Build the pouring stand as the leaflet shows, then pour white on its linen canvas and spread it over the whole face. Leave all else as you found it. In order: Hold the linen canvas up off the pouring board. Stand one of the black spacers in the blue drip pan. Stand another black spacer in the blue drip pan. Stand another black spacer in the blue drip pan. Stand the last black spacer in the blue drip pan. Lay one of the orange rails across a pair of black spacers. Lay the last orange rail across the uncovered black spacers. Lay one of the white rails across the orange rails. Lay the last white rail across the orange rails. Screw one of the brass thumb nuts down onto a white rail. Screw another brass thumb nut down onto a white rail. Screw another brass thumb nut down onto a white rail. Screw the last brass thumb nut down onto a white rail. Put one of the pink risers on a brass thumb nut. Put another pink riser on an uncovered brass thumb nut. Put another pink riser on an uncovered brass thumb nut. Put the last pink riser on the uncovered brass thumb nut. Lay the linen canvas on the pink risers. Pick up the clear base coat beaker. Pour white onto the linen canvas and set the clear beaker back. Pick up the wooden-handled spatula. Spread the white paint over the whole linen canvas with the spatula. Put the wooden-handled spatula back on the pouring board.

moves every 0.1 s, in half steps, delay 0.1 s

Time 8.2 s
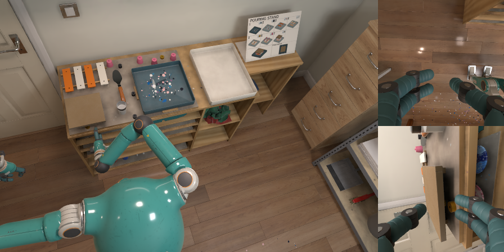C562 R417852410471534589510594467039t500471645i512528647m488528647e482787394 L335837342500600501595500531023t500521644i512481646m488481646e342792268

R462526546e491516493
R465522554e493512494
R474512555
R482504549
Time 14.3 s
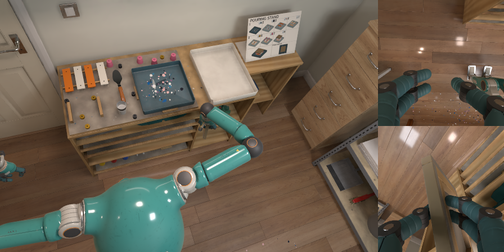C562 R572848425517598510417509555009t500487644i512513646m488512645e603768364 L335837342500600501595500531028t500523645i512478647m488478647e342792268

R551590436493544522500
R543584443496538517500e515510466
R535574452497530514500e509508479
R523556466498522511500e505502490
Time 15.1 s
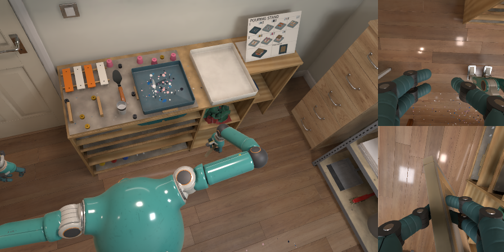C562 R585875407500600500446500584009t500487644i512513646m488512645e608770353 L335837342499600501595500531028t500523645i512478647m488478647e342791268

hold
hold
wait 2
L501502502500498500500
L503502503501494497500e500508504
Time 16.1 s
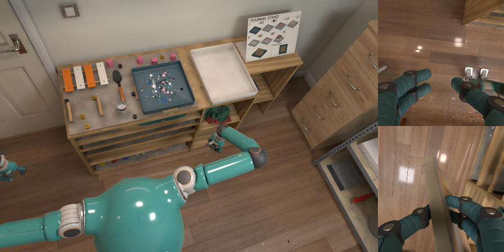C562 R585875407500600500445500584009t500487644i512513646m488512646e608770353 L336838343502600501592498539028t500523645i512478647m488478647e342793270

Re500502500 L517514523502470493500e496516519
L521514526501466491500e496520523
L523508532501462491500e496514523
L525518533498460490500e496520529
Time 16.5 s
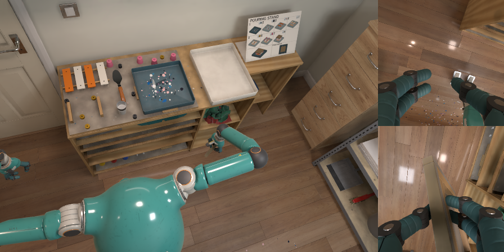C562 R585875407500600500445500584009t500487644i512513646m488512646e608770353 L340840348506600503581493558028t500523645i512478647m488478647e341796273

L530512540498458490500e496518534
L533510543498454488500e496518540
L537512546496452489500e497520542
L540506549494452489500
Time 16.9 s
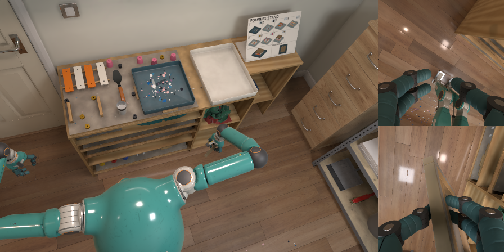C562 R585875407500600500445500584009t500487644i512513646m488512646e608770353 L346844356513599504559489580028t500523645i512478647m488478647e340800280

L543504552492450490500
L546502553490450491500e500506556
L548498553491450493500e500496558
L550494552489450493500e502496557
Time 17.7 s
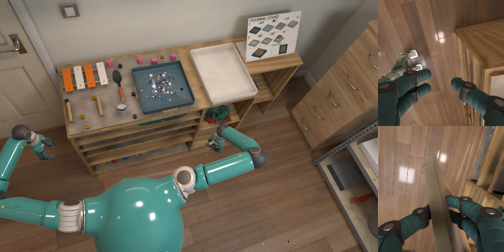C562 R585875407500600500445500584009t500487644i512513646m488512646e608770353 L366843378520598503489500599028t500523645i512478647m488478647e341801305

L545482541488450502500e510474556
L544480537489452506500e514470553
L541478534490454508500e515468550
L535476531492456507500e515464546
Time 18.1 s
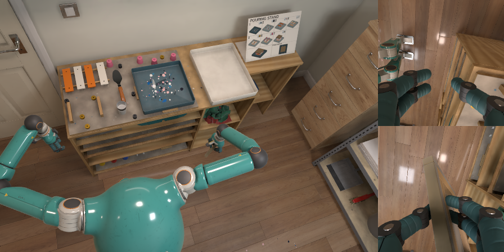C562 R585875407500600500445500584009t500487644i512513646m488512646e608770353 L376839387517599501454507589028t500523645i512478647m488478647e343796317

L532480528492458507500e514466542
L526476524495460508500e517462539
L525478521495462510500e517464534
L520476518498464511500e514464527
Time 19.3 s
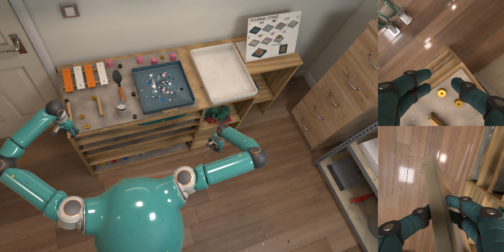C562 R585875407500600500445500584009t500487644i512513646m488512646e608770353 L388828398500600500408500540028t500523645i512478647m488478647e351778334

hold
hold
hold
L482500492500490500500
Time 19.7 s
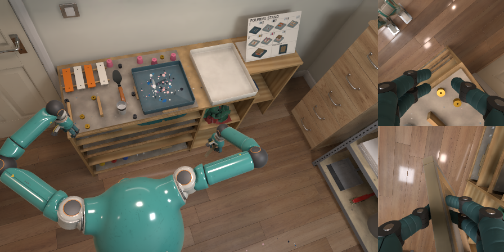C562 R585875407500600500445500584009t500487644i512513646m488512646e608770353 L388827398500600500408500539028t500523645i512478647m488478647e351777334

L459500481500476500500
L430500469500460500500
L409500462500448500500
L396500456500442500500
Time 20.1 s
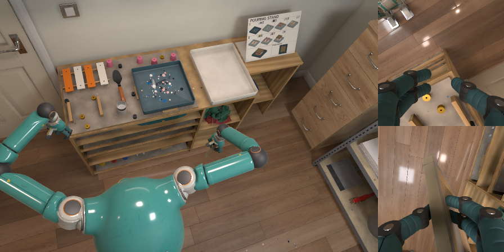C562 R585875407500600500445500584009t500487644i512513646m488512646e608770353 L377827394500600500402500518028t500523645i512478647m488478647e348777327

L391500454500436500500
L390498452500432500500
L391500454500428500500
L391502454498418501500
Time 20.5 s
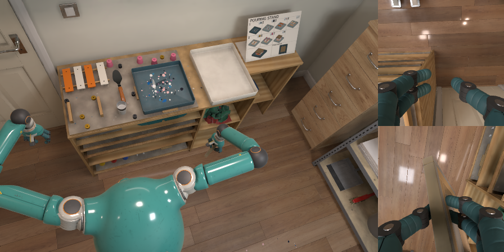C562 R585875407500600500445500584009t500487644i512513646m488512646e608770353 L354827384500600500405500470028t500523645i512478647m488478647e343775312

L392508453498414501500
L399526455499426503500
L408550460501446502500
L423570467501468502500
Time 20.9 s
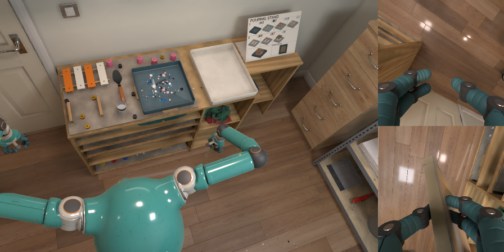C562 R585875407500600500445500584009t500487644i512513646m488512646e608770353 L332831374500600500436500423028t500523645i512478647m488478647e341774301

L438578472500486500500
L456564480500494500500
L472544487e500506500
L485522495e501498502
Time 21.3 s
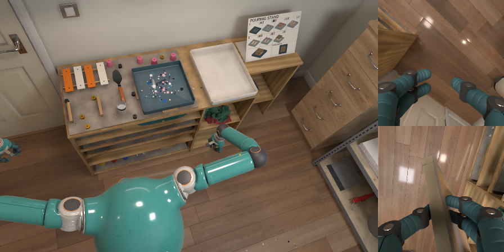C562 R585875407500600500445500584009t500487644i512513646m488512646e608770353 L320846369501600500445500416028t500523645i512478647m488478647e341777298

Rt500519491i500481491 L496506500501500502500
hold
hold
hold
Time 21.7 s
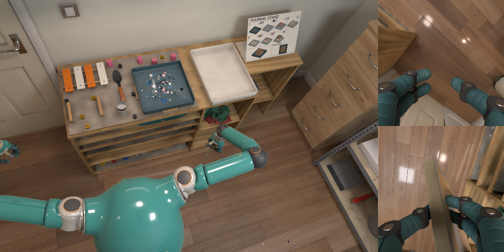C562 R585875407500600500445500584009t500487644i512513646m488512646e608770353 L318847368500600500445500416028t500523645i512478647m488478647e341777298

B505497498
B513491494
B522484490
B530478486
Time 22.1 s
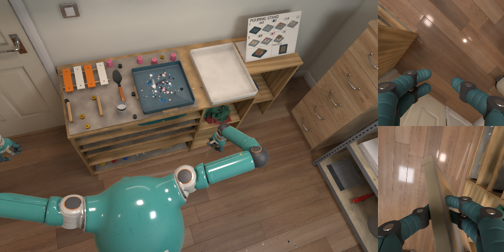C562 R587874409500600500446500584009t500487644i512513646m488512646e609770355 L320847373500600500444500417028t500523645i512478647m488478647e341777302

B537473483
B543469481
L501500502 B547466479
B549464478
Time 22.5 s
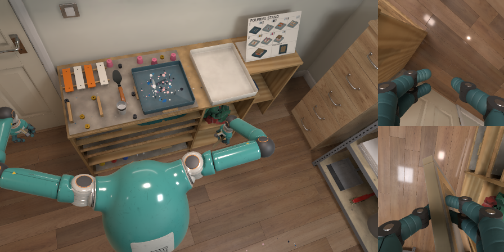C562 R599875423500600500451500587009t500487644i512513646m488512646e617770366 L331847401500600500440500420028t500523645i512478647m488478647e348777326

B550463477
B549464478
B546466479
B542470481
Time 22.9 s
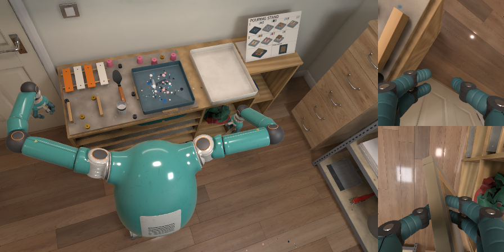C562 R617875441500600500457500590009t500487644i512513646m488512646e631770382 L348847437500600500435500424028t500523645i512478647m488478647e359777360

B536474483
B530478486
B522484490
B513491494
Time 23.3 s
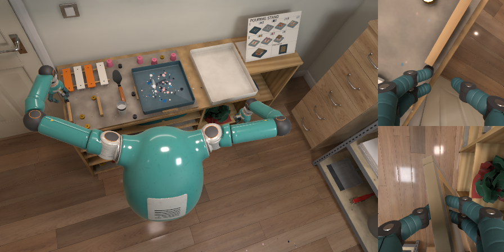C562 R629875452500600500461500592009t500487644i512513646m488512646e641770393 L360847461500600500431500427028t500523645i512478647m488478647e369777385

hold
hold
hold
hold
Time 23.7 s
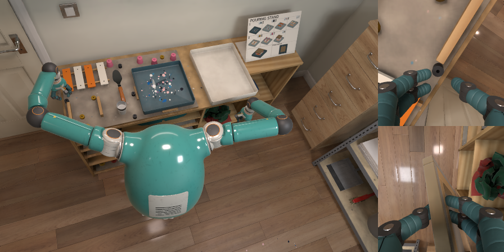C562 R631875452500600500462500592009t500487644i512513646m488512646e643770396 L362847463500600500431500428028t500523645i512478647m488478647e371777390

hold
hold
hold
L499518503
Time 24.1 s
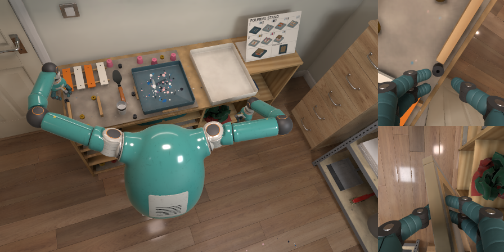C562 R631875453500600500462500592009t500487644i512513646m488512646e643770395 L362847463500600500431500428028t500523645i512478647m488478647e371777390

L500538506
L498554507
L498558505
L499548503
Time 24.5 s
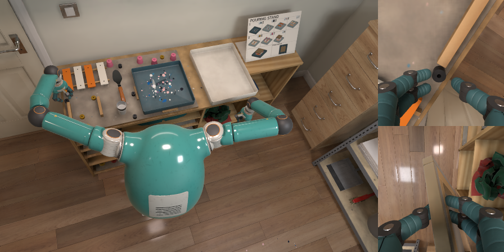C562 R631875453500600500462500592009t500487644i512513646m488512646e643770396 L362856465500600500431500428028t500523645i512478647m488478647e371779392

L501532502
L500516500
hold
hold
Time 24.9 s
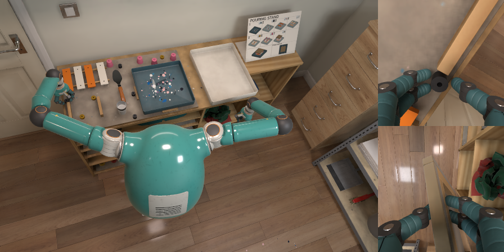C562 R631875453500600500462500592009t500487644i512513646m488512646e643770396 L362862465500600500431500428028t500523645i512478647m488478647e371782394

hold
Lt500496500i500505500m500505500
hold
Lt500495500i500505500m500505500
Lt500496500i500505500m500505500
Lt500496500i500505500m500505500
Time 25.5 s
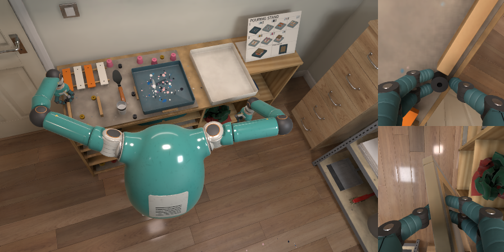C562 R631875453500600500462500592009t500487644i512513646m488512646e643770396 L362862465500600500431500428020t500519645i512482647m488483647e371782394

Lt500501500i500501500m500505500
Lt500494498i500504498m500504498
Lt500488495i500508496m500507496
Lt500484494i500510496m500508496
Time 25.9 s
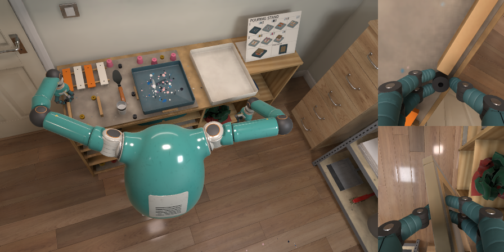C562 R631875453500600500462500592009t500487644i512513646m488512646e643770396 L362862465500600500431500428017t500519646i512485647m488486647e371782394

Lt500486495m500509497
L502488499t500487495i500510497
L504468500i500511496m500510496
L524444506500504500500t500487495
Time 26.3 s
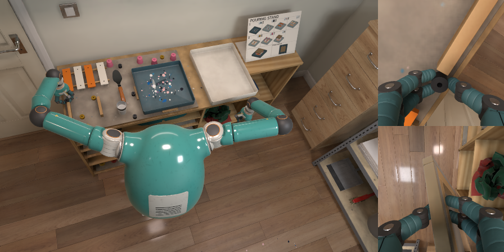C562 R631875453500600500462500592009t500487644i512513646m488512646e643770396 L362861465500600500431500428014t500516645i512485646m488485646e371782394

L551430511500510500500
L582436518500520500500t500486494m500510496
L607464522500528500500
L618488524499532498500
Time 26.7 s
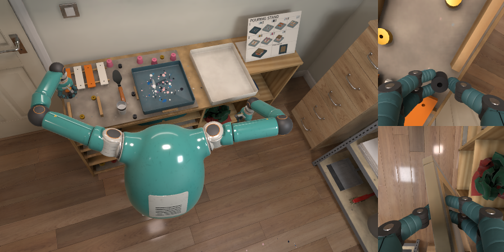C562 R631875453500600500462500592009t500487644i512513646m488512646e643770396 L372848467500600500425500433014t500516645i512485646m488486646e371778393

L623498524499532498500e514504544
L623500526500534500500
L623500526500534500500
L624504523499534498500
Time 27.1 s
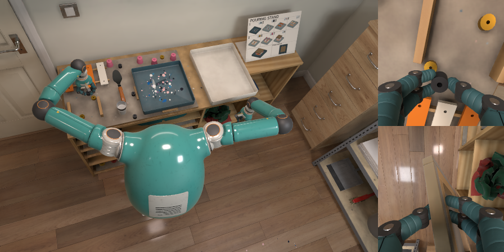C562 R631875453500600500462500592009t500487644i512513646m488512646e643769396 L398846472499600501412500453014t500516645i512485646m488486646e374779402

L623498524499532498500
L623500524499532498500
L621500525500532500500e550510575
L623500524500532500500e559508578
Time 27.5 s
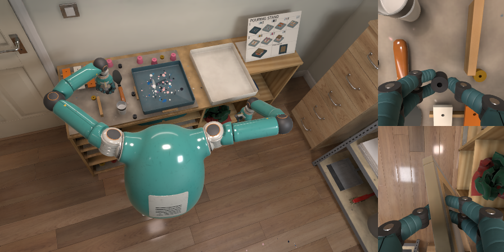C562 R631875453500600500462500592009t500487644i512513646m488512646e643769396 L424847477500600500403500476014t500516645i512485646m488486646e382783416

L623500524500532500500e564510574
L621498525501532497500
L621500525501532497500
L621500525502532499500
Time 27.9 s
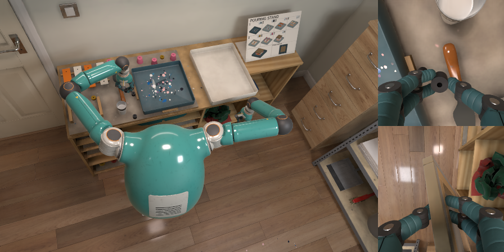C562 R631875453500600500462500592009t500487644i512513646m488512646e643770395 L451847483500600500400500500014t500516645i512485646m488486646e395785433

L623500524500532500500
L621500525500532500500
L615500523500530500500
L597500519502526499500
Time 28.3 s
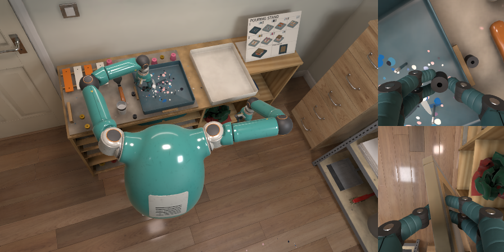C562 R631875453500600500462500592009t500487644i512513646m488512646e643770396 L477846488500600500403500524014t500516645i512485646m488486646e416787445

L571500514502518499500
L540500509502510499500
L517500504
hold
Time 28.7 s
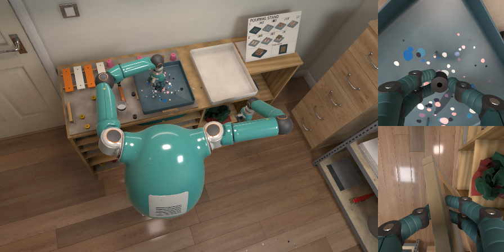C562 R631875453500600500462500592009t500487644i512513646m488512646e643770396 L493847491500600500407500537014t500516645i512485646m488486646e430788450

hold
hold
hold
L496502484
L494502468
